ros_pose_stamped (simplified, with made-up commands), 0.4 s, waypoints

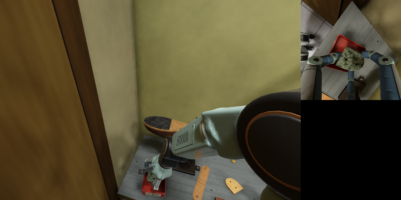R 426 119 72, 26 22 -94, 94 -29 19, 56, tips 0 -35 146, 33 19 147, -31 18 146. Base. Head -9 29. Camera 65 196 668, 86 -14 -49, -16 -99 0
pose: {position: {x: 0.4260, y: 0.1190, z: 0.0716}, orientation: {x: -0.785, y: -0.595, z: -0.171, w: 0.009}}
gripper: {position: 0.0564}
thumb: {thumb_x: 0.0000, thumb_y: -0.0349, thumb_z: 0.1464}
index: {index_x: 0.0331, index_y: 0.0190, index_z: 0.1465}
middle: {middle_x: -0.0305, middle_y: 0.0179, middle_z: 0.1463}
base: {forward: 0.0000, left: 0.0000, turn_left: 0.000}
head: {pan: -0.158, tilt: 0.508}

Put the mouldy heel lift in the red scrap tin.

pose: {position: {x: 0.4334, y: 0.1254, z: 0.0445}, orientation: {x: -0.785, y: -0.595, z: -0.172, w: 0.009}}
gripper: {position: 0.0418}
thumb: {thumb_x: 0.0000, thumb_y: -0.0254, thumb_z: 0.1438}
index: {index_x: 0.0217, index_y: 0.0123, index_z: 0.1435}
middle: {middle_x: -0.0208, middle_y: 0.0126, middle_z: 0.1436}
